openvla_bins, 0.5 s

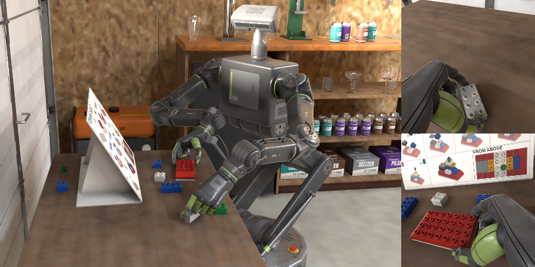R -50 104 1711, -1 87 -50, -100 -3 -3, 36, tips 19 15 124, 14 87 125, 6 45 63, -10 43 56, -22 42 51. L -25 219 1350, -46 74 49, 49 -25 84, 40, tips 15 -8 124, 15 -82 125, 6 -45 63, -10 -43 56, -22 -42 51. Base. Camera 1382, 2 -95 -31

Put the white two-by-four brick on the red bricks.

128 118 128 128 128 128 55 128 128 128 128 128 128 128 128 128 128 128 128 128 128 128 128 128 128 128 128 128 65 128 128 128 128 128 128 128 128 128 128 128 128 128 128 128 128 128 128
